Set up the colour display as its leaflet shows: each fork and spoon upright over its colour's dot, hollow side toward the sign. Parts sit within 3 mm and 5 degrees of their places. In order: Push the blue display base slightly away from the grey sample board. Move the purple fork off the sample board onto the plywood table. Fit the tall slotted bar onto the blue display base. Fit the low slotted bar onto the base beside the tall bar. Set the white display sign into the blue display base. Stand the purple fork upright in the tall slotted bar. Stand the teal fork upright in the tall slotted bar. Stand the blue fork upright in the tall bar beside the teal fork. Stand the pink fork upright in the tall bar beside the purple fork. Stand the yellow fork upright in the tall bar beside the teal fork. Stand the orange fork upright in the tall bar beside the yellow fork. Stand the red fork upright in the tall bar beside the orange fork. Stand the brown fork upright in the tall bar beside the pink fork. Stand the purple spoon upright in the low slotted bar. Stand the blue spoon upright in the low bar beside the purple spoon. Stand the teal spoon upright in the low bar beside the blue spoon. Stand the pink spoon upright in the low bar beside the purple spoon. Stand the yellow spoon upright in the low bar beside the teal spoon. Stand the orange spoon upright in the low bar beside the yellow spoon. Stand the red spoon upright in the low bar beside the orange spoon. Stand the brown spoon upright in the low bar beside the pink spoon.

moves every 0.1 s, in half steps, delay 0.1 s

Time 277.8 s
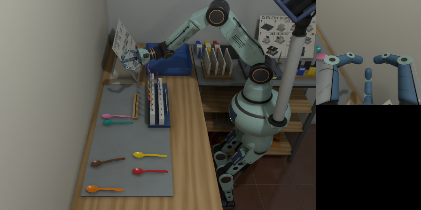C541 R452710580406514468465457583029t500478632i519511633m481511633e570641582

R432588441501538446500
R455592439504538443500
R477588440504534443500
R495584441504532443500
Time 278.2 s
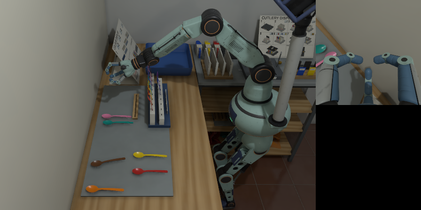C541 R437726570411544488471467590029t500478632i519511633m481511633e562648571

R508580445502532442500
R522580444498532441500
R536584444492532438500
R550586440484528438500
